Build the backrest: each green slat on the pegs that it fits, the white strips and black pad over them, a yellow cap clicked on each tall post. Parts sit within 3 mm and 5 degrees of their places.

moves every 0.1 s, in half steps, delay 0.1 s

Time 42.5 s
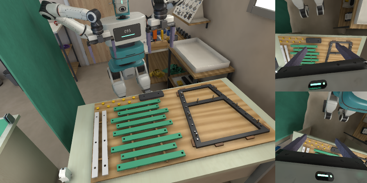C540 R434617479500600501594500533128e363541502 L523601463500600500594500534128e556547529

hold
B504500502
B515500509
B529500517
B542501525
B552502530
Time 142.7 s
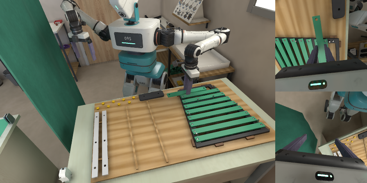C540 R400617490501600501590500457128e371546559 L560658432499600500484500599027e615596484

L576502569e498506629
L572504564e486506618
L556512548e484502587
Re502502501 L536524531e486502554
L517532514e493504526
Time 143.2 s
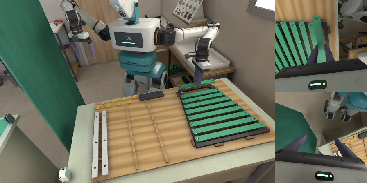C540 R400617490501600501590500457128e371546559 L579660450499600500483500599027e614598517

L507534504
L502534501
L500530500
L500518500
hold
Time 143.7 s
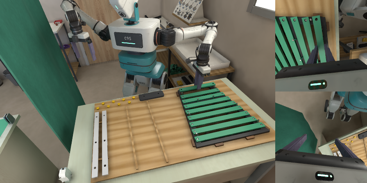C540 R400617490501600501590500457128e371546559 L582669452500600500484500599027e613598520

hold
hold
L500500500
L500502500
L500506500
L500508500
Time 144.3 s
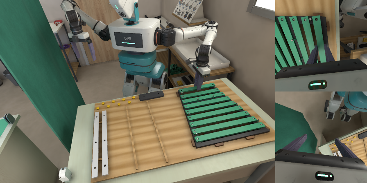C540 R400617490501600501590500457128e371546559 L582670452500600500483500599027e613598520

L500510500
L500510500
L500510500
L500510500
L500508500
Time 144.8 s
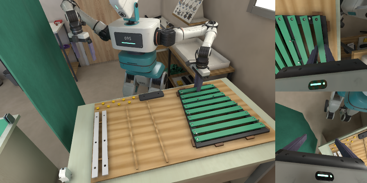C540 R400617490501600501590500457128e371546559 L582673452500600500483500599027e613598520

hold
hold
L500500500
hold
hold
hold
L500500500500500500510
L500500500500500500507
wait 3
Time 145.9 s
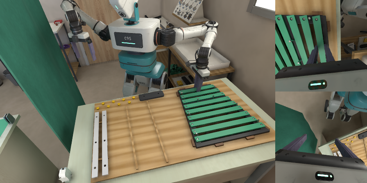C540 R400617490501600501590500457128e371546559 L582673452500600500483500599033e613598520

hold
L500492500
L500470500
L493448496500500500525
L477432483e510500469
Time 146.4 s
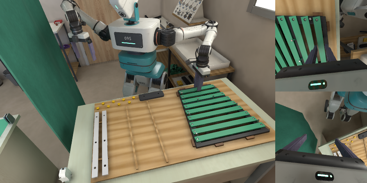C540 R400617490501600501590500457128e371546559 L582669452500600500483500599034e613597520

L457436465e518502433
L435466449e519498394
L416492441e513496371
L406500447500500500500e498496365
L401500455e488498368
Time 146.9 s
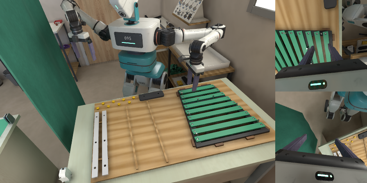C540 R400617490500600501590500457128e371546559 L565659440500600500483500599062e616597499

L397500467
L393500478
L392500489
L393500501
L394500511
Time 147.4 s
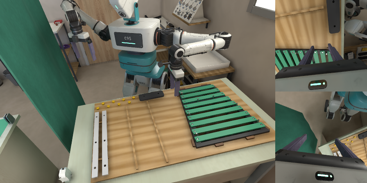C540 R400617490500600501590500457128e371546559 L537659434501600500483500599062e608596463

L395500521
L398500533e415498408
L404500543e409496416
L411502547e407498429
L427510547e416502445
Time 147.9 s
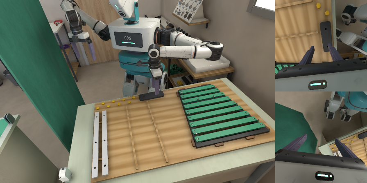C540 R400617490500600501590500457128e371546559 L509659442501600500483500599062e586596436

L453520531
L475530516
L490534506
L496530503
hold
